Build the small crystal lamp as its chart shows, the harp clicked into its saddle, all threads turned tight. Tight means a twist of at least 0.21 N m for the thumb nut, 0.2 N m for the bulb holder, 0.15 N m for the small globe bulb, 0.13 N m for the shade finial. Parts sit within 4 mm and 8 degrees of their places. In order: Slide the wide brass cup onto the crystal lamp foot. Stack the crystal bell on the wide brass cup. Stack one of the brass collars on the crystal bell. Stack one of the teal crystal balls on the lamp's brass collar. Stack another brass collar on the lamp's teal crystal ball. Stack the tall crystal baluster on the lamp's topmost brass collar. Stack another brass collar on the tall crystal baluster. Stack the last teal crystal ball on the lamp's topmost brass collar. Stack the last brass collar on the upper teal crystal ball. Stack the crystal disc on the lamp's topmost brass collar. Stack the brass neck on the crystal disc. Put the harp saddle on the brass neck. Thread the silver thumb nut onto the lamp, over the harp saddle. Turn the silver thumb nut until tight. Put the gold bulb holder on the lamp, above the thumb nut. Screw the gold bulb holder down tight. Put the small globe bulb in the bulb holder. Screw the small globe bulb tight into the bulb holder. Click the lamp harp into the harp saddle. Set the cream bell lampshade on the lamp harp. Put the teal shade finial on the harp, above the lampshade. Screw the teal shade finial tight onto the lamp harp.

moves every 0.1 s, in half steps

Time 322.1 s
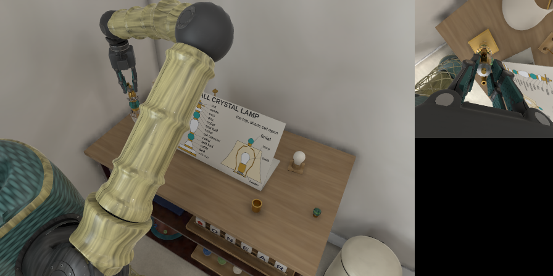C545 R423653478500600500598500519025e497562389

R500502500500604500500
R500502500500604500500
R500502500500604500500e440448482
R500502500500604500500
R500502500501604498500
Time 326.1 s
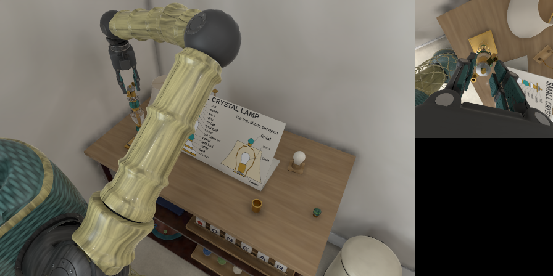C545 R423653478500600500590500544038e501567391

R500502500500402500500e524542515
R500500500500398500500
R498498499500398500500
R500500500500398500500
R502502501500398500500
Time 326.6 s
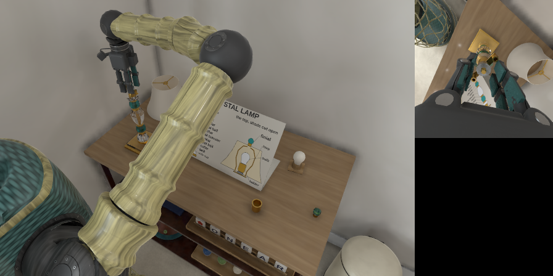C545 R423653478499600500516500599038e508580394

R500500500501398498500
R498500499501398498500
R498500499500398500500
R500500500498400499500
R500500500500398500500
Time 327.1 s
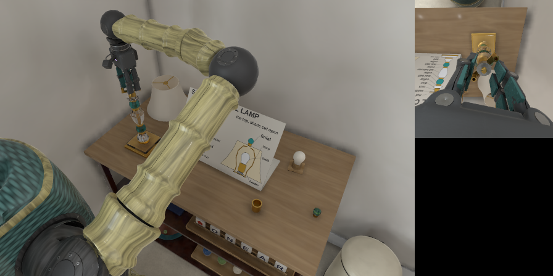C545 R423653478500600499427500569038e513591398

R498500499500398500500
R500500500500398500500
R500500500501398498500
R500502500501398498500
R498500499500410500500
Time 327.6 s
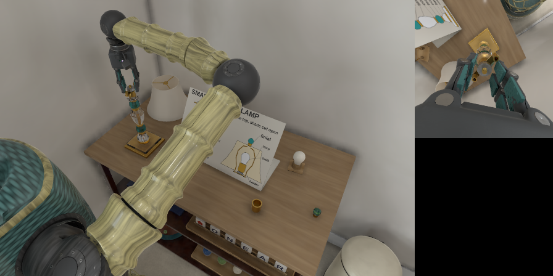C545 R423653478500600500402500478038e515600400

R500500500500450500500
R500500500
R498500499500498500500
R498500499500500500478
hold
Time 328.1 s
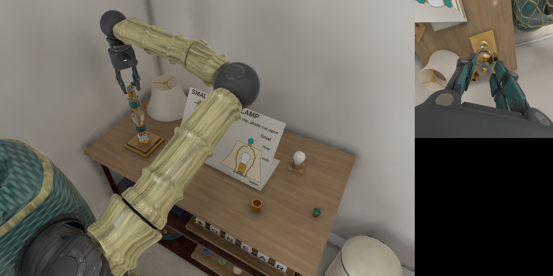C545 R423653478500600500410500457038e515602401

hold
hold
R502498501500512500500
R502498501500552500500
R502498501500588500500
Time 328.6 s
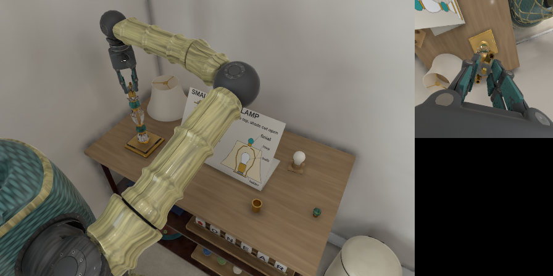C545 R423653478500600500404500473025e515600401

R500498500500602500500
R500498500500602500500
R500498500500604500500
R500498500500604500500
R502498501500602500500
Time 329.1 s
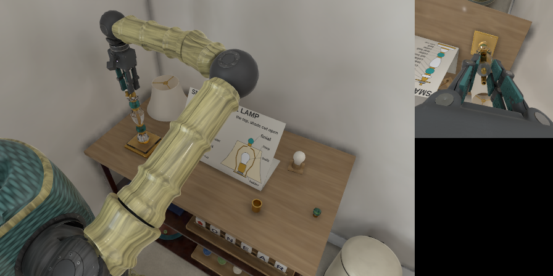C545 R423653478500600500423500564025e512591398

R500498500500602500500
R500498500500604500500
R500500500500602500500
R500500500500602500500
R500500500500602500500
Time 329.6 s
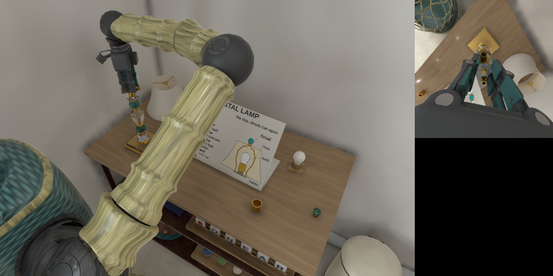C545 R423653478500600500510500600025e508580395

R500500500500602500500
R500500500500602500500
R499500502500602500500
R499500502500602500500
R499500502500602500500
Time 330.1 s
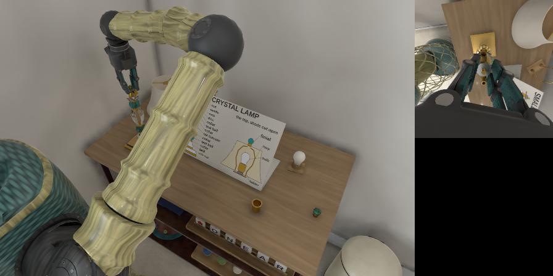C545 R423653478500600500582500557025e501568391

R499500502500602500500
R499500502500602500500
R499500502500602500500
R499500502500602500500
R499500502500604500500
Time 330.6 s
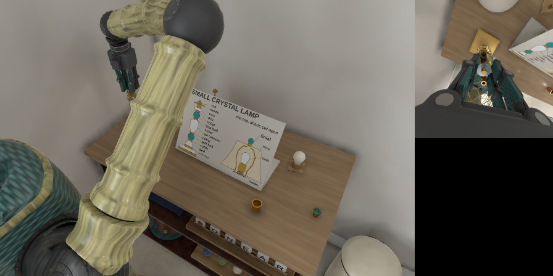C545 R423653478500600500589500455025e490555387

R499500502501604498500e437448480
R499500502501602498500
R499500502501602498500
R500500500501602498500e422454482
R500500500500602500500
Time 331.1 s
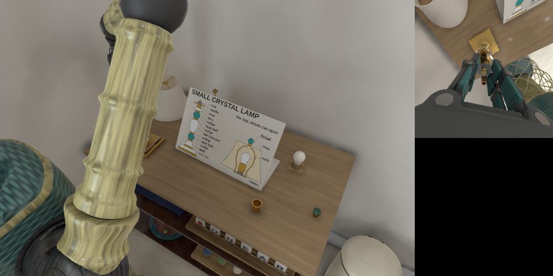C545 R423653478500600500512500401025e473543382

R499500502499588497500
R499500502499550497500
hold
hold
R500500500500500500500
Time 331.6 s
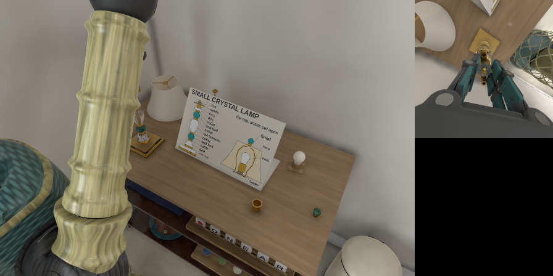C545 R423653478500600500471500404025e464539380

hold
hold
hold
hold
R500500500500500500512
hold
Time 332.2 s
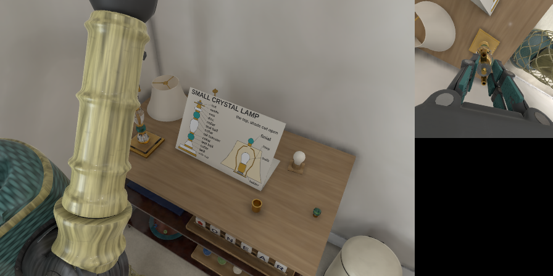C545 R423653478500600500470500405035e464538380

hold
hold
R498500499500476500500e540518509
R500500500500440500500e578538518
R504500502500414500500
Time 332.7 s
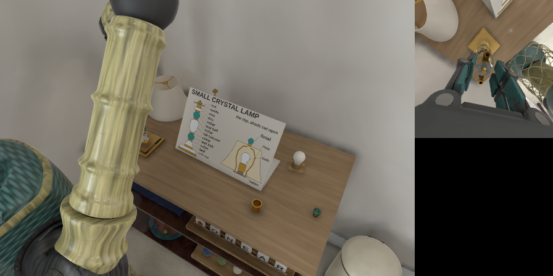C545 R423653478500600500500500400038e472542382

R502500501500402500500
R496500500500400500500
R497500501500400500500
R502500501500398500500
R501502498500398500500
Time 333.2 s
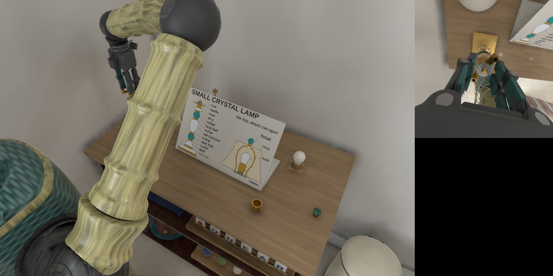C545 R423653478500600500582500443038e490555387

R498500499500398500500
R497500501500398500500
R500500500500400500500e533540515
R500502500500406500500e520526509
R498500499500410500500
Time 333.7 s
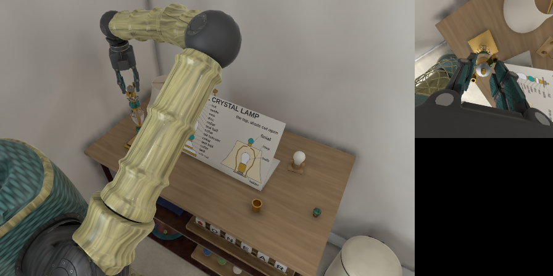C545 R423653478500600500597500524038e500566390

R498500499498406499500
R502500501500400500500
R502500501500398500500
R499500497500398500500
R498500499500398500500
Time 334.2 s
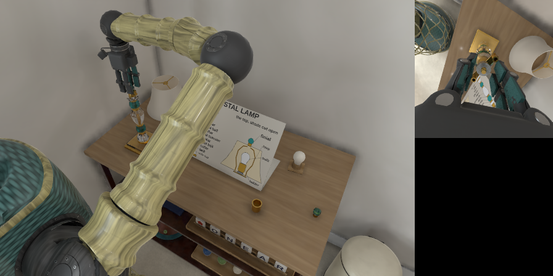C545 R423653478500600500529500596038e508579394

R500502500500398500500
R500500500500398500500
R498500499501398498500
R497500501501398498500
R500500500498398499500
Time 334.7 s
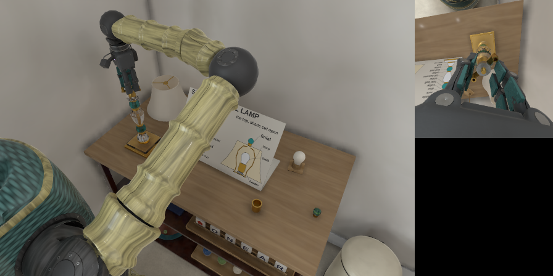C545 R423653478500600500437500578038e512590398

R502500501498400499500
R500500500500398500500
R498500499500398500500
R498500499500398500500
R500500500500398500500
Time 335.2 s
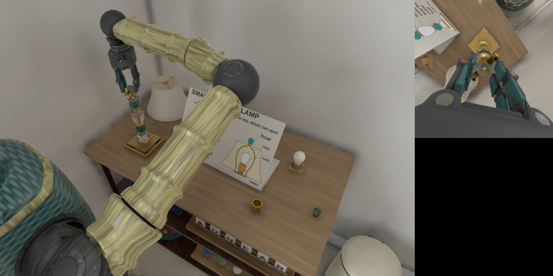C545 R423653478500600499400500492038e515600400

R500500500500406500500
R500500500501442498500
R498500499501480498500
R498500499500496500500
R500500500500500500478
